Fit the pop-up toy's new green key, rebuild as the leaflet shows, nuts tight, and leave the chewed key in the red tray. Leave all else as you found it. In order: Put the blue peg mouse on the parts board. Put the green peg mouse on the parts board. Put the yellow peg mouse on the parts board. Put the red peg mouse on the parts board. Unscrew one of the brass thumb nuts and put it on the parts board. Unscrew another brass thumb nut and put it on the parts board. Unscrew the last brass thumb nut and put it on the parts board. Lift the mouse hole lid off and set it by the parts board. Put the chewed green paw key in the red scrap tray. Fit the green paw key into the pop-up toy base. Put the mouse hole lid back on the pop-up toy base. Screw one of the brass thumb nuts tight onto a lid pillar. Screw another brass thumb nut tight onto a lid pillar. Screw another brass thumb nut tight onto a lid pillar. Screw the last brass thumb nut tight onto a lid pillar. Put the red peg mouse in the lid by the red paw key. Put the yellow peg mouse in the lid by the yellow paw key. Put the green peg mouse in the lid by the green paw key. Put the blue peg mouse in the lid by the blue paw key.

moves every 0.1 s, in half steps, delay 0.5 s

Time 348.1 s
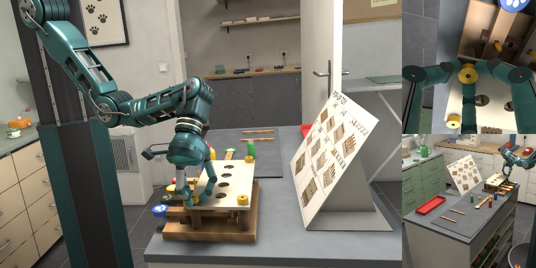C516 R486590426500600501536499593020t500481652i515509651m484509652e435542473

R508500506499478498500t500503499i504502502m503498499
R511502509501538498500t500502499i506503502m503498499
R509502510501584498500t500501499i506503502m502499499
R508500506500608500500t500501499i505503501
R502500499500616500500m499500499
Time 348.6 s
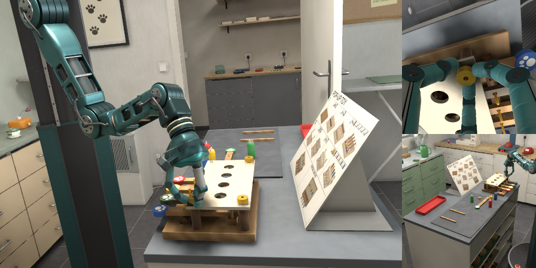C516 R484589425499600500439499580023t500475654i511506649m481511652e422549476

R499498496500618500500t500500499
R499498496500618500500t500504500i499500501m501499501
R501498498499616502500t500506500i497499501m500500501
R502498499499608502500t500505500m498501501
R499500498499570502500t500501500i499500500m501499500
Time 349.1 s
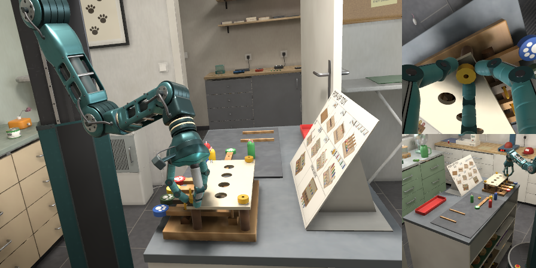C516 R486590427500600501474499596026t500475653i516509651m482511652e426548476

R500500500501520502500t500505497i496498497m506496497
R500500500502458499500t500509496i491495495m512493495
R500500500502410499500t500509496
R501498502500386500500t500508497i493496497m508495497
R499498502498384501500t500507497i491495496m509495496
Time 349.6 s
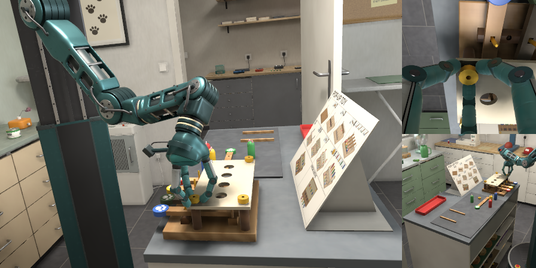C516 R486589426501600500570500572025t500478653i516509652m480511653e440538470

R498498501498384499500t500506497i490494495m511494495
R498498501499382498500t500507497
R498498501499382498500
R500498500499392498500t500506497i494496496m508496496
R500498500499430498500t500502499i498499499m502499499
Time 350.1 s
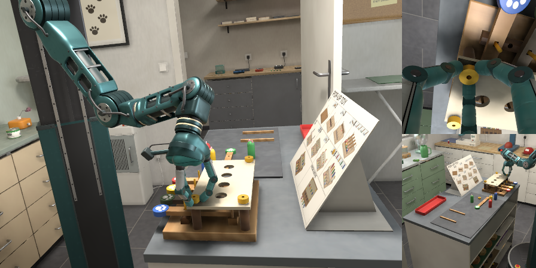C516 R486590426500600501545499589021t500482652i515509651m482510652e435542473

R501498502499480498500t500499500i501500500m499500500
R501498502499540498500t500499500i501501500m498501500
R501500502500588500500t500499500i502501500m498501500
R500500500500610500500t500499500i502501500m498501500
R500500500500616500500t500499499i503501500m498501500
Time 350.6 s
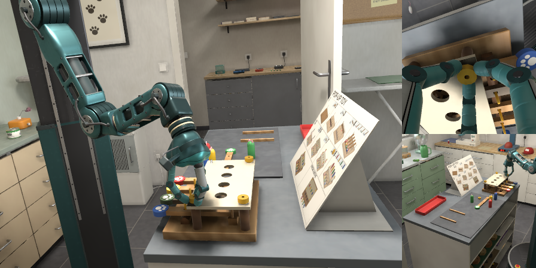C516 R485590426499600500439499579020t500480652i514508651m483510652e422549476

R502500499500616500500t500498499
R502498499498616501500t500503500i500500501m501499501
R502498499499614502500t500503501i498499501m503498501
R501500498501608502500
R499500498500570500500t500504500i498499500m505497500
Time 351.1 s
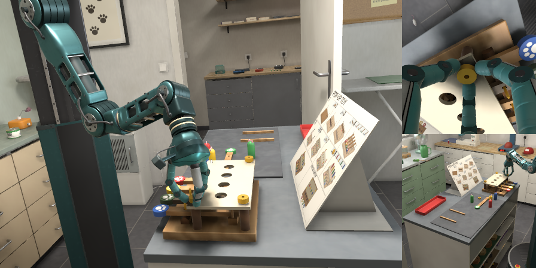C516 R485589426500600501474499597025t500478652i516509651m481511652e426548476

R498500499500520500500t500502499i497498499m504498498
R498500501500458500500t500505497i493496496m508495495
R498500501502410501500t500508496i488493494m512493493
R498500501500386500500
R498498501500382500500
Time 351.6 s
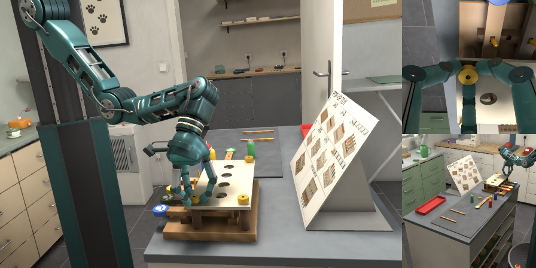C516 R486589426500600500570500572024t500480653i516509652m482511653e440538470

R498498501499382498500i490494495
R498498499499382498500
R498498501499382498500i491495495m510494495
R498498501498390499500t500506497i493496496m508495496
R498498501499428496500t500502499i498499499m502499499
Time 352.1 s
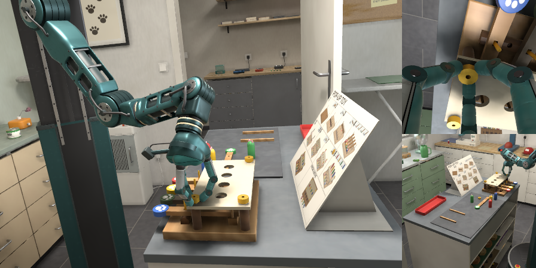C516 R486590426500600501536499593020t500482652i515509652m483510652e435542473

R498498501499480496500t500500499i501500500m499500500
R500498500499540498500t500499500i501501500m498501500
R501500502500586500500t500499500i502501500m498501500
R501500502500610500500t500499500i503502500m498501500
R500500500500614500500t500498500m498501500
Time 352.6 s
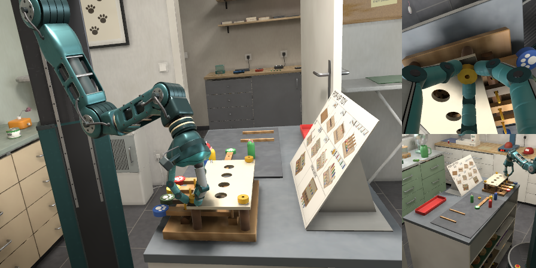C516 R486589426499600500439499579020t500481652i514508652m484509652e423549476

R502498499500616500500
R504498499498616501500t500502501i499499501m501499501
R504498499499616502500t500504500i497498501m503498501
R501500498501608502500t500505500m499500500
R499498498500570500500t500502499i498499499m502499499
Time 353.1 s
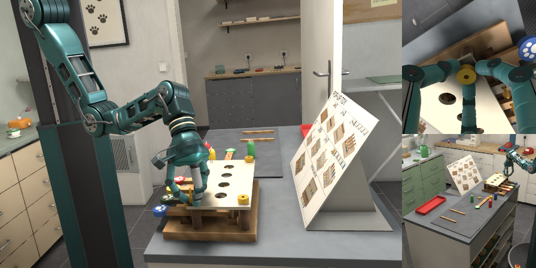C516 R485590426500600501475499597025t500478652i516509652m481511652e426548476

Rt500504498i495497497m506496497
Rt500507497i490494494m512493495
Rt500507497
R500500500500492500500t500504498i492495496m509495496
R504500501500452500500m509495496
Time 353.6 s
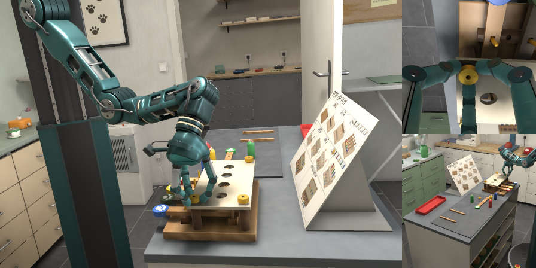C516 R486589426500600500570500572024t500480652i516509653m481511653e440538470

R506500500500410500500
R504498501500388500500t500506498i491495496
R504498501500384500500t500507497i490494495m509495496
R504500501499384498500t500509496i489493494m510494495
R505500503501384498500i489493494
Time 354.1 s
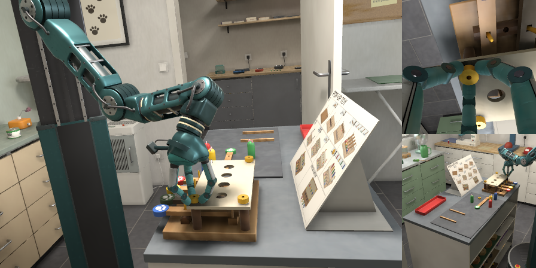C516 R486589426500600500577500564021t500483651i515509652m482511652e441537469

R503498503501384498500i489493494
R503498503499392498500t500506498i492495496m507496497
R503498503499430496500t500502499i497498499m502499499
R503498503501482498500t500499500i501500500m499500500
R503500503502542499500t500499500m499501500
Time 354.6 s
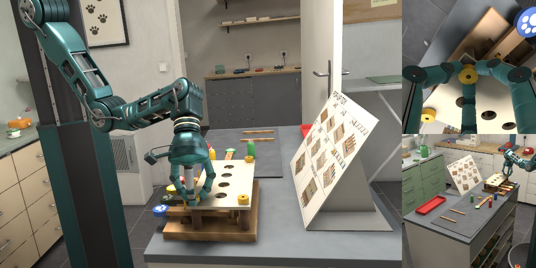C516 R486589426499600500494499600020t500482651i515509652m483510652e429546475

R503500503502588499500t500498500i501501500m498501500
R501500504500612500500t500498500i501501500m498501500
R501500502500618500500t500497500i502501500
R500500500500618500500t500498499i502501499
R499500498499618502500t500499500i497498500m501499501
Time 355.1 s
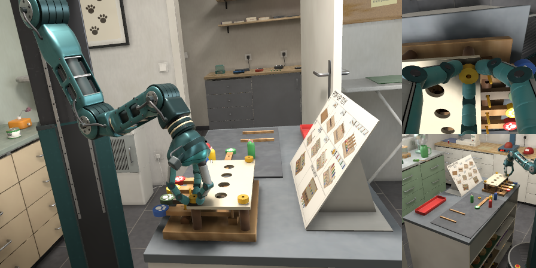C516 R486589426500600500430500572022t500481652i516509653m483510652e422549475

R500500500499616502500t500499501m503498501
R500500500501608502500t500498501
R499498498501570502500t500501500i499499499m502499499
R499498498501520502500t500506498i494496497m506497497
R500500500500458500500t500510497i489494495m510494495
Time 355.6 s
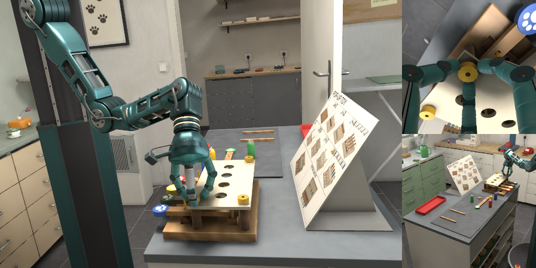C516 R486589426501600501504499600028t500477652i519511653m481511652e432545475

R500500500500410500500t500510496i487493493m512493494
R498498501500388500500t500507498i490494495m508495496
R500498500500384500500t500507497i489493494m509495495
R499498498499384498500t500508497
R499498498499384498500
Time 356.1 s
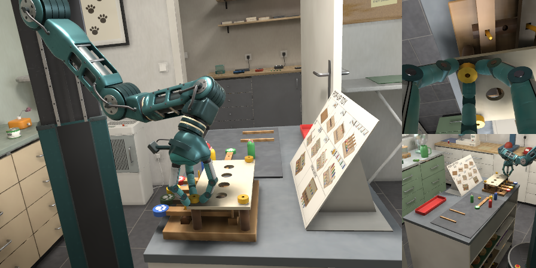C516 R486589426500600500576500565023t500477652i516509652m484509652e442536469

R501498498499386498500i488493494
R501498498499392498500t500506498i491495496m507496497
R504498499499432498500t500502499i497498498m502499499
R504498499499482498500t500499500i500500499m499500500
R504500499500542500500t500498500i501500500
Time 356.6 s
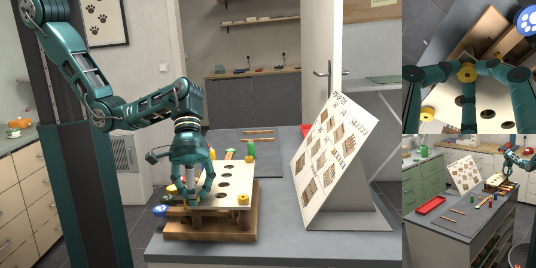C516 R486589426499600501493499600019t500479652i515508652m486508651e429546475

R502500499500588500500t500497500i501500500m499501500
R502500501500612500500t500497500i501501500m499501500
R501502502500618500500i501501499m498501499
R500500500501620502500t500501500
R499500498501618502500t500501501m501499501
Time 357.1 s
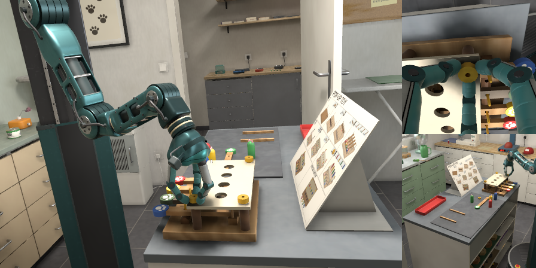C516 R486589426500600500430500572021t500479652i516509652m485509652e422549475

R499500498499618502500t500503501i501501501
R498500499499610504500t500504501
R498498501499570504500t500501499i499500500m501500499
R498498501501520502500t500505497i494496497m505497497
R500498500500458500500t500507496i489494495m509495495
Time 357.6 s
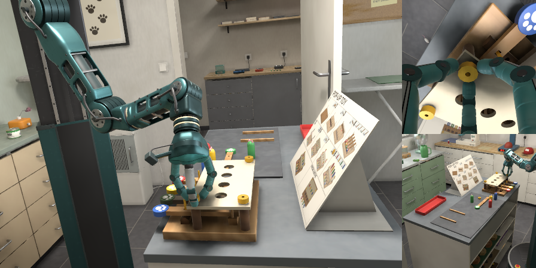C516 R486589426501600501514499599027t500476652i518510652m482510651e432544475

R498500501500410500500t500505498i494496497m506497497
R499498502500388500500i496498499m504498499
R498498501500384500500i496497498m505497498
R500500500499384498500t500506498i494497497m506496497
R500500500499384498500t500507497i493496496m507496496
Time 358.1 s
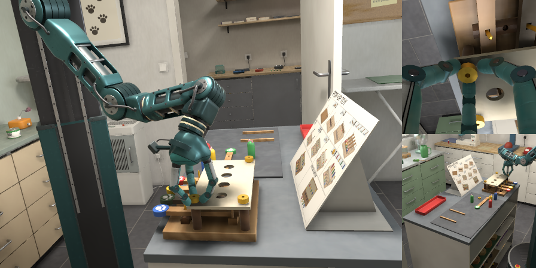C516 R487589426500600500576500565023t500479652i518510652m484509652e442536469

R500498500499384498500t500508497i492495496m508495496
R501498498499392498500t500506498i493496497m506496497
R501498498499432498500t500502499i498499499m502499499
R502498499499482498500t500499500i501500500m499500500
R502500499500542500500t500498500i501501500m499501500
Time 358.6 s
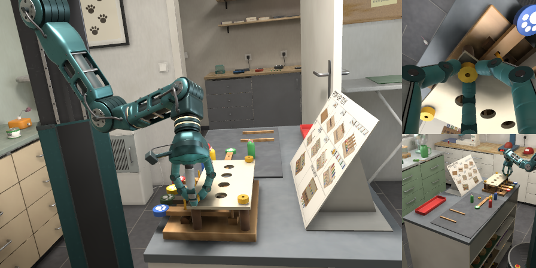C516 R486589426499600501493499600020t500479652i516509651m485508651e429546475

R502500499500588500500t500497500i501501500m498501500
R502500499500612500500i502501500
R500500500501618502500t500499500
R500500500501618502500
R500500500499618502500t500501501i499500501m501500501
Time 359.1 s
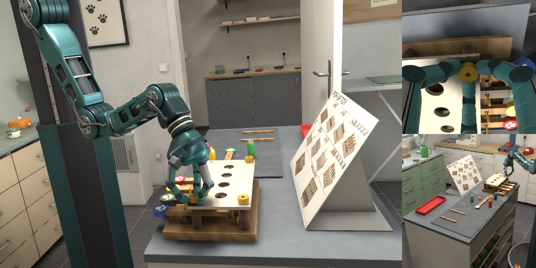C516 R486589426500600500430500572022t500479652i517510651m485509652e422549475

R500500500499618502500t500504501i498499501m502499501
R499498498499608502500i497498501
R498498499501570502500t500501500i498499500m501500500
R498500501501520502500t500503498i496498498m504498498
R499500502501458502500t500507496i492496495m508495495
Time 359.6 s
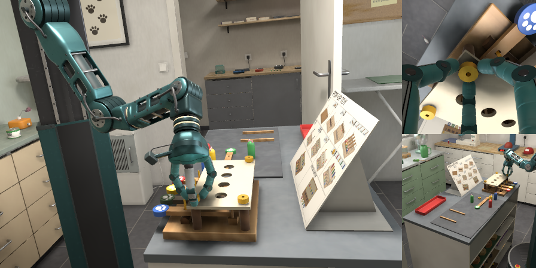C516 R487589426501600501515499599026t500477652i519511652m483510652e432544474

R499500502500410500500i493496496
R498498501500388500500
R498498501500384500500t500507497i493496497m508496496
R500498500500384500500t500508497i492495496m509495496
R500498500499384498500t500509496i491495495m510494495
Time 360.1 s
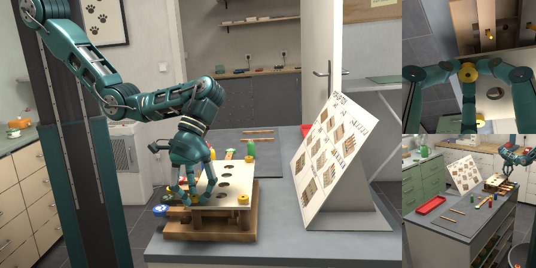C516 R487589426500600500577500564022t500479653i517510652m484509652e442536469

R500498500499384498500
R501496498499392498500t500507497i493496496m507496496
R501496498499432498500t500502499i498499499m502499499
R502498499499482498500t500499500i501500500m499500500
R502498499499542498500t500498500m499500500
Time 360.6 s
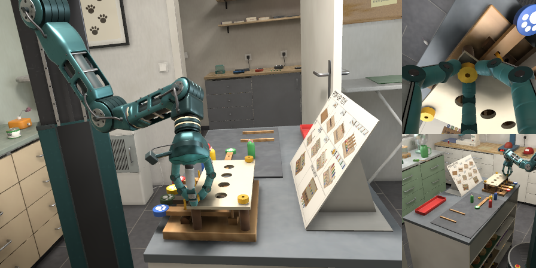C516 R486589426499600501494499600020t500480652i515509651m486508651e430546475

R502498499500588500500t500498500i501501500m499501500
R502500499500612500500t500497500i502501500m498501500
R500500500500618500500t500498500
R500500500501618502500
R500500500499618502500t500502501i499499501m501499501
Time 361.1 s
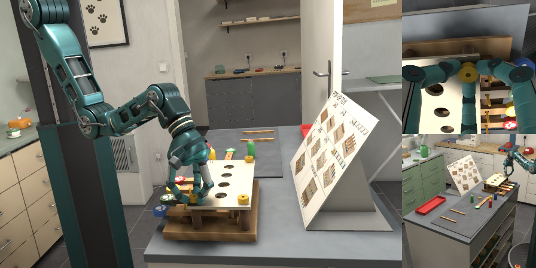C516 R486589426499600500430500572021t500479652i517510652m485509652e422549475

R500500500499618502500t500504501i497498501m503498501
R498500499499610502500
R498498499501570504500t500502499i498499499m502499499
Rt500504498i495497497m505497497
Rt500507496i491495495m510494494
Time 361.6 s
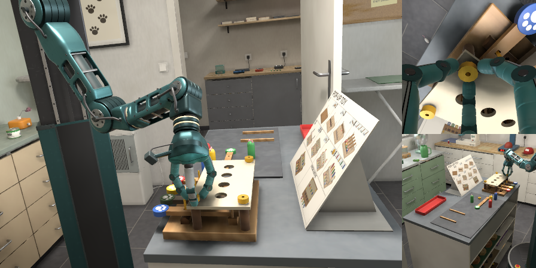C516 R487589426501600501514499599027t500476652i519511652m483510652e432544474

R498498501500500500500
Rt500505498i495497497m507496496
R498498501500492500500
R498498501500454500500
R498498501500412500500t500505498
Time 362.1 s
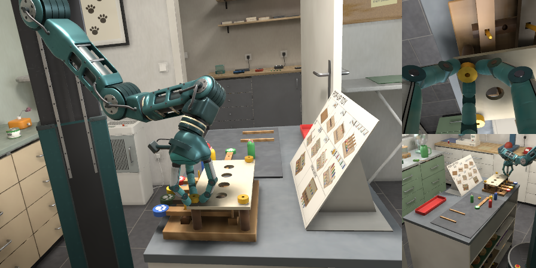C516 R487589426500600500577500563022t500479653i516509652m484509652e442536469

R496498501499388498500
R498498501499384498500t500506497i493496497m508495496
R498498501499384498500t500507497i492496496m509495495
R498498501499384498500t500508496i491495495m510494494
R500498500499384498500
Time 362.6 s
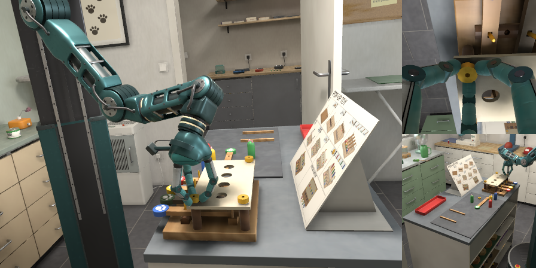C516 R487589426500600501562500579020t500479652i515509651m485508652e441537470

R499498498498394499500t500506498i493496497m507496497
R501496498498432499500t500502499i498499499m502499499
R502496499499480498500t500499500i501500500m499500500
R502498499502542499500t500498500i501501500m499501500
R500500500502590499500t500498500i501501500m499501500
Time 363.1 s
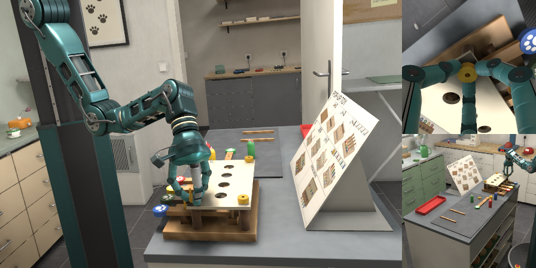C516 R486589426500600501463499593019t500480652i515509651m486508651e426547476

R500500500501612502500t500497500i502501500m498501500
R500502500499616502500t500498500
R500500500499616502500
R500500500499618502500t500502501i499499501m501499501
R500500500501618502500t500504501i497498501m503498501
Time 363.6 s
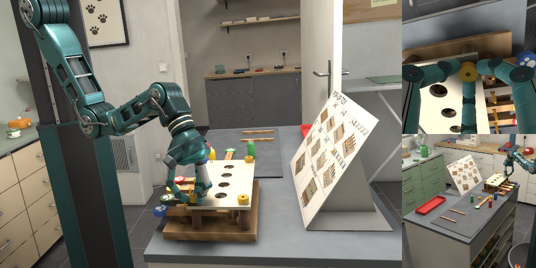C516 R486589426500600501446500584024t500478652i517510652m484509652e422549476

R499500498501610502500
R498498499501570502500t500501499i499499499m502499499
R498498501501520502500t500504498i496497497m505497497
R498500501501458502500t500507496i491495495m510494494
R498498501500410500500t500506497i493496496m509495495
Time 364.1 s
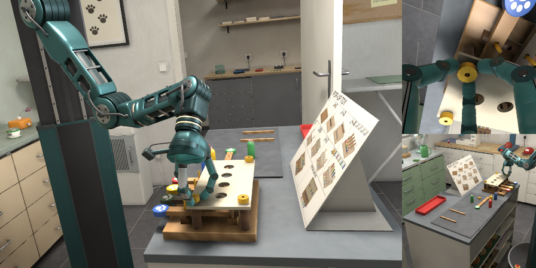C516 R486589426501600500545499589026t500477652i518510652m483510652e435542473

R498498501500388500500t500506498i493496497
R498498501499384498500t500507498i492496497m509495496
R498498501499384498500t500508497i491495496m510494495
R498498501498384499500t500509496i490494495m511494494
R500498500498384499500
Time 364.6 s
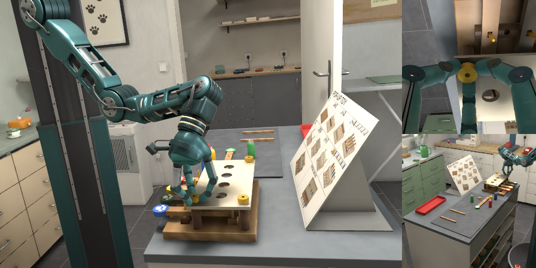C516 R487589426500600501569499572020t500479652i515509651m485509652e441537470

R499498498499392498500t500507497i492496496m508495496
R501498498499432498500t500502499i497498499m503498499
R502498499499482498500t500499500i501500500m499500500
R502498499500542500500t500498500m499501500
R502500499502588499500t500498500i501501499m498501499
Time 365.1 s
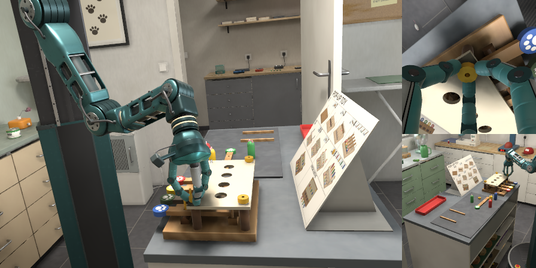C516 R486589426499600500463500593019t500480652i515508651m486508652e427547476

R502500499500612500500t500497500i502501499
R500500500501616502500t500497500i502501500m498501500
R500500500501618502500t500499500i502501500
R500500500499618502500t500502500i500500501m501500501
R500500500499618502500t500504501i498499501m503498501
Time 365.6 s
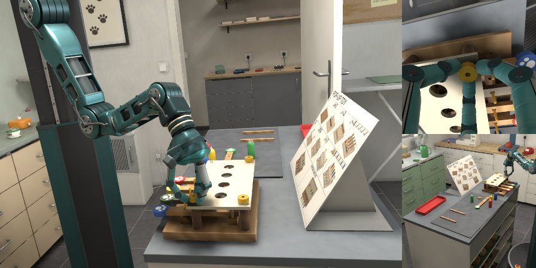C516 R486589426500600500446500584023t500478652i516509652m484509652e422549476

R500498500499608502500
R498498499501570502500t500505500i496498500
R498500499501520502500t500502499i498499499m503498499
R498500501501458502500t500505497i495497497m507496496
R499500502501410502500t500507496i492495495m511494494
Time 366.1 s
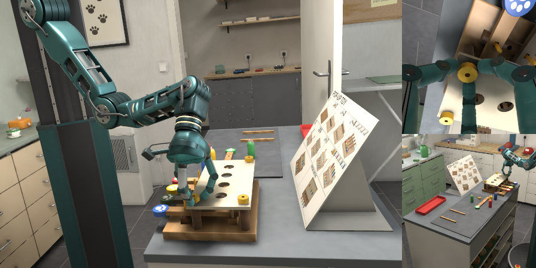C516 R486589426501600500545499589027t500476652i519511652m482510652e435542473

R498500501500388500500t500507497
R498498501500384500500t500508497i491495496m510494495
R498498501499384498500t500509496i491495495m511494494
R498498501499382498500i490494495m512493494
R500498500499382498500
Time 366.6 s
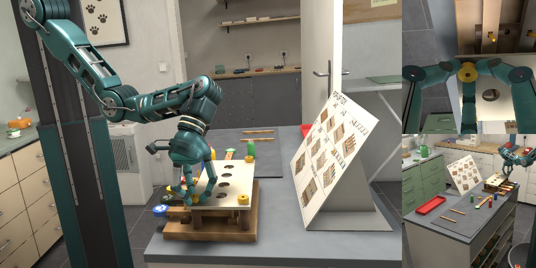C516 R487589426500600500562500579021t500479652i516509652m485509653e441538470

R499498498499392498500t500507498i493496497m509495496
R501496498499432496500t500502499i497499499m503498499
R502498499499482498500t500499500i501500500m499500500
R502498499500542500500t500498500m499501500
R502500499500588500500i501501499m498501499
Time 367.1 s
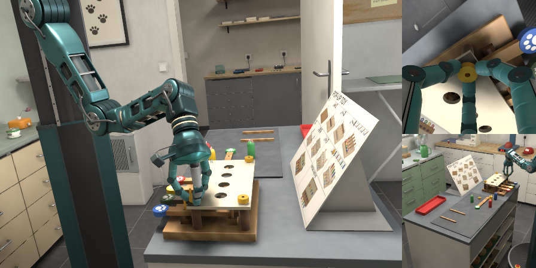C516 R486589426499600501473499596019t500480652i515509651m486508652e427547476

R502500499500610500500t500498499i502501499m498501499
R500500500500616500500t500497500i502501500
R500500500498616501500i502501500
R500500500499616502500t500502501i500500501m501499501
R500500500501616502500t500504500i498499501m503498500
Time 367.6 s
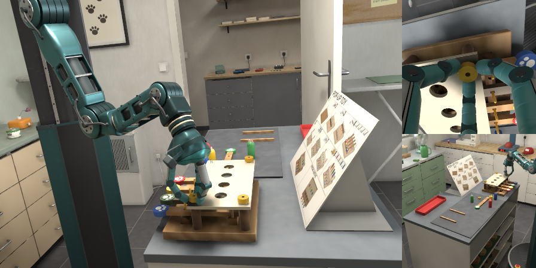C516 R486589426500600501446499584023t500478652i517510652m484509653e423549476

R499498498501610502500t500505500m503498500
R499498498501570502500t500500499i496498500m502499500
R498498501501520502500t500502499i498499499m503498499
R498500501501458502500t500506498i494496497m508495496
R498500501500410500500t500505498i495497497m507496496
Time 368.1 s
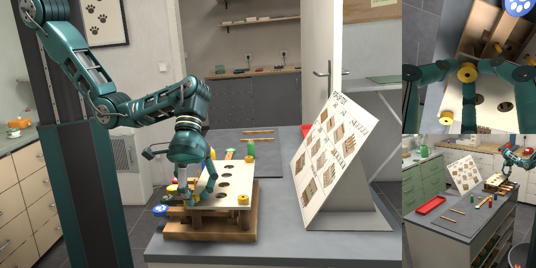C516 R486589426501600500545499589027t500476652i519511652m483510652e435543474

R498500501500388500500t500505498i494497497m507496496
R498500501500384500500t500506497i493496496m508495496
R498500501500384500500t500507497i492496496m509495495
R498498501499384498500t500508497i491495495m510494495
R500498500499382498500
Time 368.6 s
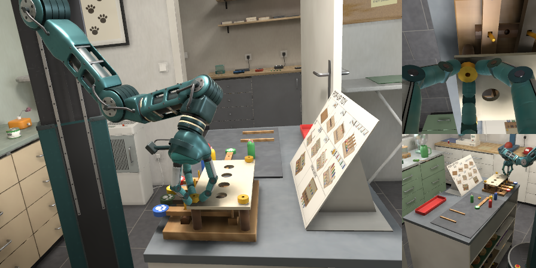C516 R487589426500600500562500579020t500480652i516509652m485509652e441537470

R500498500499392496500t500506497i493496496m508496496
R502498499499432496500t500502499i498499499m503499499
R502498499499482498500t500499500i501500500m499500500
R502498499500542500500t500498500m499501500
R502500499502588499500t500498500i501501500m498501500
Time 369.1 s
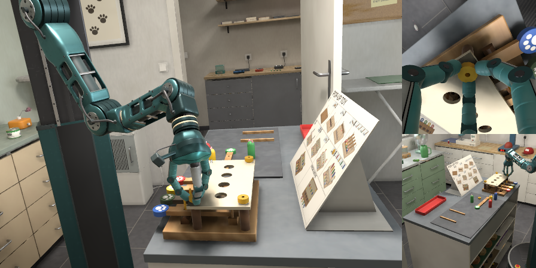C516 R486589426499600501463499593019t500480651i515509651m486508652e427547476

R502500499500610500500t500498500i502501500
R500500500500616500500m498501500
R500500500498616501500
R500500500499616502500t500501501i499500501m502499501
R500500500501616502500t500503501i497499501
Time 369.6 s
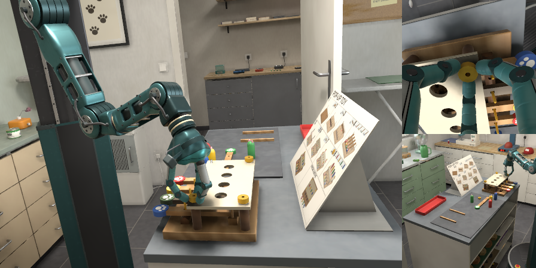C516 R486589426500600500446500584023t500478652i517510652m484509652e423549476

R499498498501608502500t500504501m503498500
R499498498501570502500t500505500i497498500
Rt500502499i498499499m504498498
Rt500505497i493496496m509495496
R498500501500500500500t500508496i490494495m513493494
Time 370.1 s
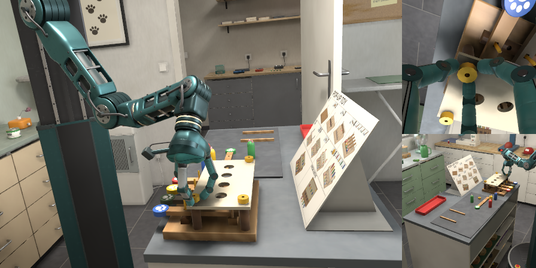C516 R486589426501600500545500589026t500477652i518510652m483510653e435542474

hold
Rt500509496i490494495m513493493
R498498501500492500500
R498500501500454500500t500507497i492495496m511494495
R498500501500412500500t500508497i490495495m512493494
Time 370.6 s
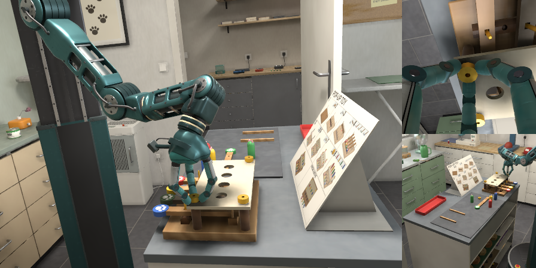C516 R486589426500600500577500563020t500480652i515509652m485509653e442536469

R496498501500388500500t500507497i492495496m511494495
R498500501500384500500t500508496i490495495m512493494
R498500501500384500500t500509496m513493493
R498500501499386498500
R498500501499384498500
R500498500499392498500t500507497i492496496m509495495
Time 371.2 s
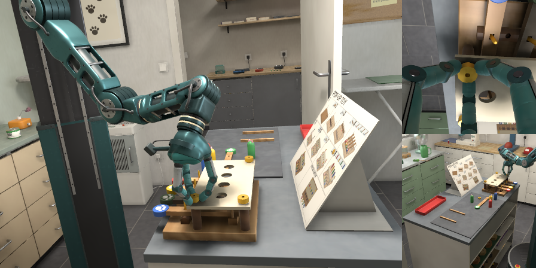C516 R486589426500600500554500584019t500480652i515509652m485509652e438540472

R502498499499432498500t500502499i497499499m503498499
R502498499501480498500t500499500i501500500m499500500
R500500500501542498500t500498500m499501500
R501500502500588500500t500498500i501501500m499501500
R502500501500610500500t500498500i502501500m498501500
